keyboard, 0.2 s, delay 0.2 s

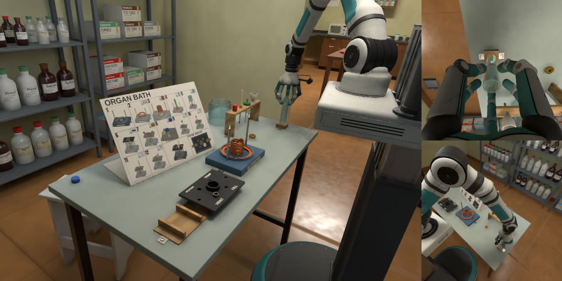R 399 409 1362, 0 100 0, -100 0 0, 44, tips 0 -29 147, 29 -9 146, 18 25 146, -18 24 146, -29 -9 147. Base. Camera 552, 2 43 90, 100 -5 0

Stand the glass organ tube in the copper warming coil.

> x17 index 3 -1 0 middle 1 3 0 ring -1 2 0
